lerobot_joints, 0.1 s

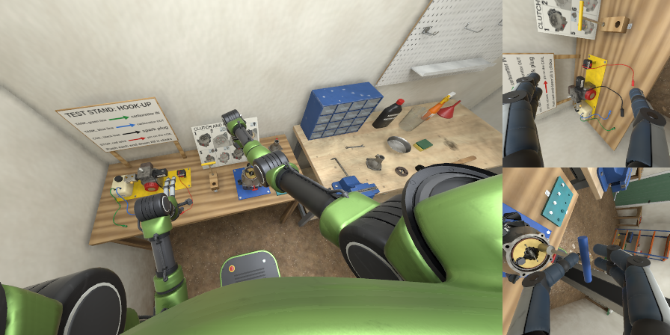R joints -16 47 39 -7 -99 153, 596 -144 1108, -60 -55 -58, -43 -40 81, 22, tips 0 -20 145, 12 19 146, -12 19 147. L joints 4 -18 136 0 -108 0, 447 248 1147, 76 5 -64, -64 -5 -76, 126, tips 0 75 145, 12 -74 147, -12 -74 147. Torso joints 842. Base. Head -12 58. Camera 102 -14 1834, 52 -11 -85, -21 -98 0
{"right_j1.pos": -15.5, "right_j2.pos": 47.2, "right_j3.pos": 39.1, "right_j4.pos": -6.5, "right_j5.pos": -98.9, "right_j6.pos": 152.5, "right_grip.pos": 17, "right_thumb_x.pos": 0.0, "right_thumb_y.pos": -19.9, "right_thumb_z.pos": 145.2, "right_index_x.pos": 11.5, "right_index_y.pos": 18.7, "right_index_z.pos": 146.2, "right_middle_x.pos": -11.5, "right_middle_y.pos": 18.9, "right_middle_z.pos": 146.5, "left_j1.pos": 4.3, "left_j2.pos": -17.9, "left_j3.pos": 136.4, "left_j4.pos": 0.1, "left_j5.pos": -108.4, "left_j6.pos": -0.3, "left_grip.pos": 100, "left_thumb_x.pos": 0.0, "left_thumb_y.pos": 75.2, "left_thumb_z.pos": 145.4, "left_index_x.pos": 11.5, "left_index_y.pos": -74.1, "left_index_z.pos": 146.5, "left_middle_x.pos": -11.5, "left_middle_y.pos": -74.1, "left_middle_z.pos": 146.5, "t1.pos": 842.3, "forward.pos": 0.0, "left.pos": 0.0, "turn_left.pos": 0.0, "pan.pos": -11.9, "tilt.pos": 58.1}

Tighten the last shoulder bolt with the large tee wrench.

{"right_j1.pos": -17.7, "right_j2.pos": 43.7, "right_j3.pos": 50.1, "right_j4.pos": -8.1, "right_j5.pos": -105.5, "right_j6.pos": 144.2, "right_grip.pos": 17, "right_thumb_x.pos": 0.0, "right_thumb_y.pos": -20.3, "right_thumb_z.pos": 145.3, "right_index_x.pos": 11.5, "right_index_y.pos": 18.6, "right_index_z.pos": 146.2, "right_middle_x.pos": -11.5, "right_middle_y.pos": 18.9, "right_middle_z.pos": 146.5, "left_j1.pos": 4.3, "left_j2.pos": -18.0, "left_j3.pos": 136.4, "left_j4.pos": 0.1, "left_j5.pos": -108.4, "left_j6.pos": -0.3, "left_grip.pos": 100, "left_thumb_x.pos": 0.0, "left_thumb_y.pos": 75.2, "left_thumb_z.pos": 145.4, "left_index_x.pos": 11.5, "left_index_y.pos": -74.1, "left_index_z.pos": 146.5, "left_middle_x.pos": -11.5, "left_middle_y.pos": -74.1, "left_middle_z.pos": 146.5, "t1.pos": 842.3, "forward.pos": 0.1, "left.pos": 0.0, "turn_left.pos": 0.0, "pan.pos": -11.9, "tilt.pos": 58.1}
